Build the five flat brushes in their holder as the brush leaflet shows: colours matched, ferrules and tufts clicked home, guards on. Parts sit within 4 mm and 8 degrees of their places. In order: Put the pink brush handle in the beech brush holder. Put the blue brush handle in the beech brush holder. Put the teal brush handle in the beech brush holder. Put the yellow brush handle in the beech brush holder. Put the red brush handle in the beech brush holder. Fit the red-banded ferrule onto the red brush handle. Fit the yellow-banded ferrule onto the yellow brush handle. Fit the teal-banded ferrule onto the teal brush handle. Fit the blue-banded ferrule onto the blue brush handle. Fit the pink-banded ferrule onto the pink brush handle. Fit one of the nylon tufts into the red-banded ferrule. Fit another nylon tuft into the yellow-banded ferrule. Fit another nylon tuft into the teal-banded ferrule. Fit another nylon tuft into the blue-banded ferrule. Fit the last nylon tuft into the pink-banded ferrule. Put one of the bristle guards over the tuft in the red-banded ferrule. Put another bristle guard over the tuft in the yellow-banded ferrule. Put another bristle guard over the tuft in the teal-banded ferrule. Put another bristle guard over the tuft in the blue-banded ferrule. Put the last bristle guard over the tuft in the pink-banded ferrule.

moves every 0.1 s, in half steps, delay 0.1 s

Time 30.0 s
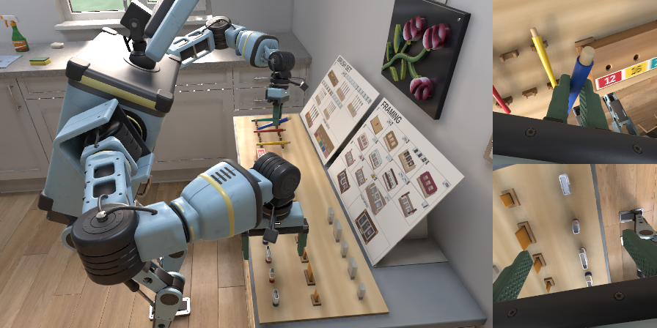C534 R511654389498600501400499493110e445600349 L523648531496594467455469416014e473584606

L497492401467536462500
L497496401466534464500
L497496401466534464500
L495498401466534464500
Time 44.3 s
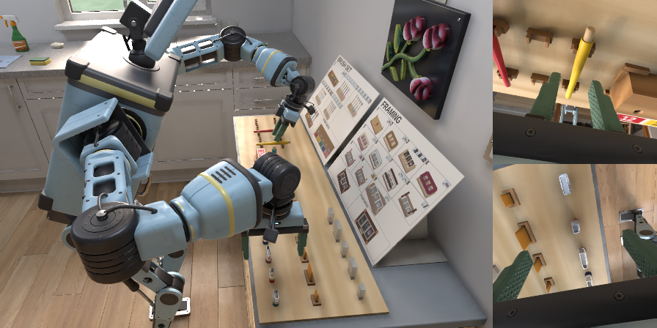C534 R511654389498600501400499493110e445600349 L523666543458591497507500400036e486590586

L500532500
L500536500
L500528500
L500518500
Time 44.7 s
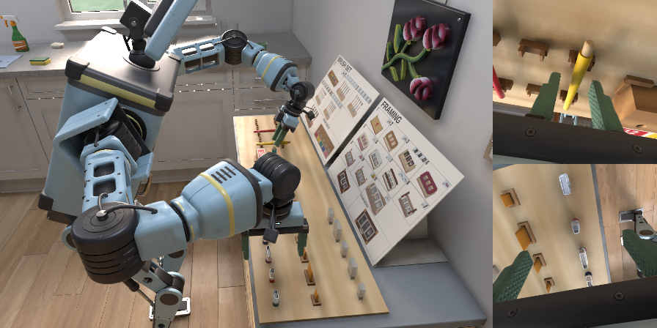C534 R511654389498600501400499493110e445600349 L523672543458591497507500400036e487594586

L500508500500500500464
hold
hold
hold
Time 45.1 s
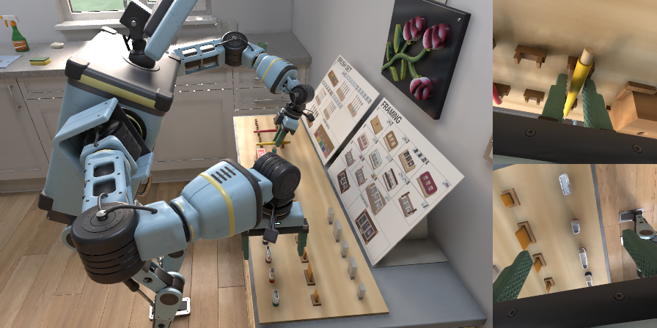C534 R511654389498600501400499493110e445600349 L523673543458591497507500400012e487594586

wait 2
L500498500
L500482500498502499500
L501466498494504494500
L505456496485516483500e482464529
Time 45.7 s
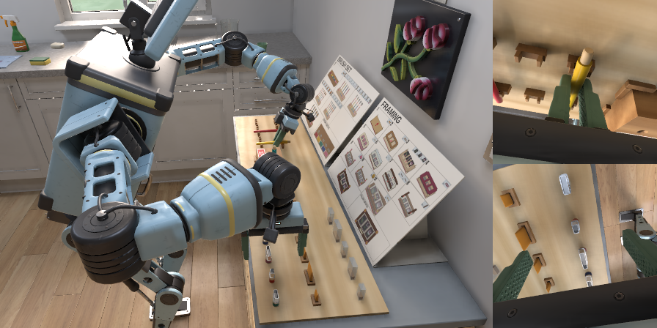C534 R511654389498600501400498493110e445600349 L523671543459591497506499400012e486592587

L507454493474528471500
L506452487469532463500
L505452482467534462500
L503454473467536462500
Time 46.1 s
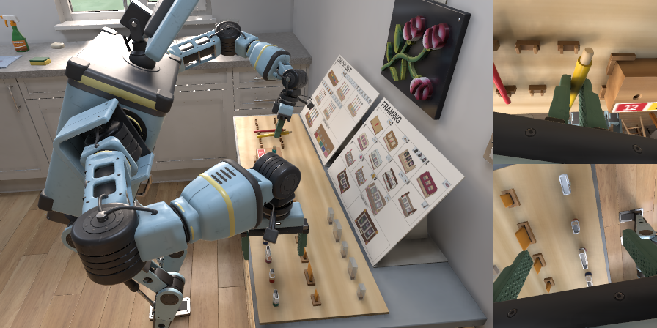C534 R511654389499600501400499493110e445600349 L524661541479596485483481403012e478585599

L501456465467534462500
L500460460466534464500
L496466455468534465500
L495474449469534463500
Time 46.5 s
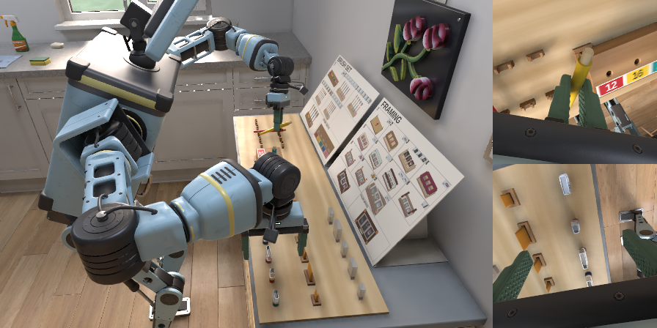C534 R511654389498600501400499493110e445600349 L524652533499593463451468419012e472587609

L493478445467534462500
L491484444466534464500e484532525
L489488443466534464500e492540516
L489490443467536462500e493546515
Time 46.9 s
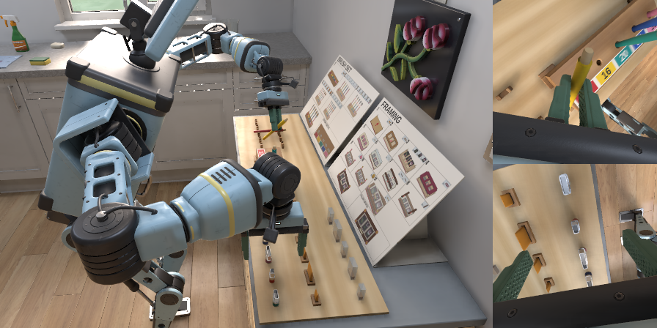C534 R511654389499600501400499493110e445600349 L522647520511580440423469444012e469594614

L489494443467536462500
L489494443466534464500
L485500445468532465500
L487496454471528467500
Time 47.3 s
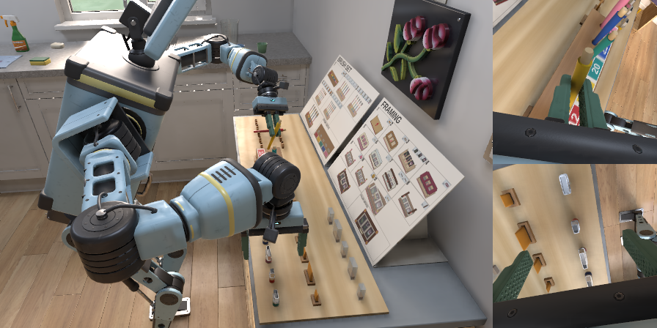C534 R511655389498600501400498493110e445600349 L519646508511559420405483474012e469607614

L489496462477524473500
L491498473483518482500
L495500482489512488500
L498500492494506494500
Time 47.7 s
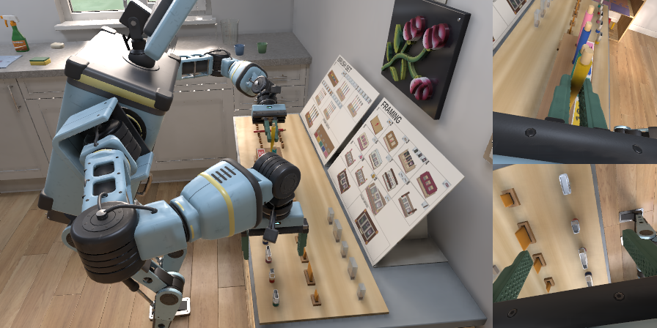C534 R511654389498600501400499493110e445600349 L517645500507543410400498491012e469618612

hold
hold
hold
L498508499
